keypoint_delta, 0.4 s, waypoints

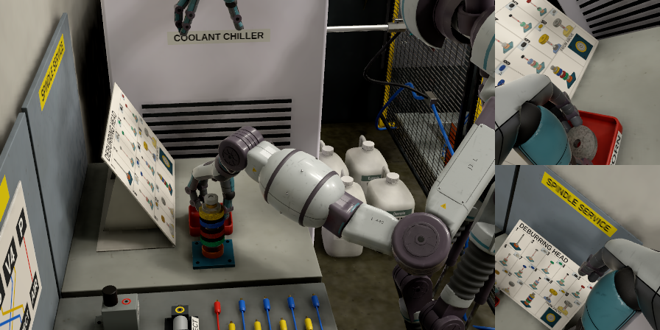R -92 577 1673, 0 100 0, -97 0 -24, 119, tips 21 -14 152, 30 130 154, 6 130 155. L -86 976 1450, 0 100 0, 76 0 -65, 50, tips 21 -21 153, 30 -92 155, 5 -92 155. Camera 1033, 0 51 86, 100 0 0

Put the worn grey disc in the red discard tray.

R500500500 L502526501487500511509500490t501485498i500509498m500505499
